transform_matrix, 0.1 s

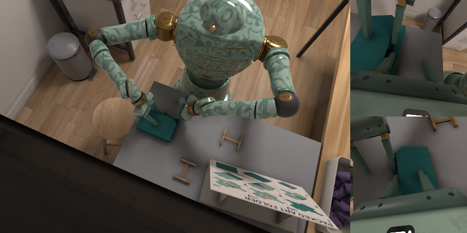R 513 -178 56, 16 61 -77, 99 -14 10, 50. L 444 -121 40, -7 -73 -68, -99 12 -4, 70. Base. Camera 850 -17 1075, -33 -8 -94, -26 97 1
right matrix: 0.045 0.986 0.163 0.513 0.780 -0.137 0.611 -0.178 0.625 0.100 -0.775 0.056; gripper: 0.050
left matrix: -0.108 -0.992 -0.066 0.444 -0.670 0.122 -0.733 -0.121 0.735 -0.035 -0.677 0.040; gripper: 0.070
base: 0.000 0.000 0.000

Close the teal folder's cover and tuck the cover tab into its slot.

right matrix: 0.042 0.985 0.168 0.514 0.783 -0.137 0.607 -0.178 0.621 0.106 -0.777 0.050
left matrix: -0.085 -0.993 -0.085 0.443 -0.686 0.120 -0.717 -0.121 0.722 -0.002 -0.692 0.031
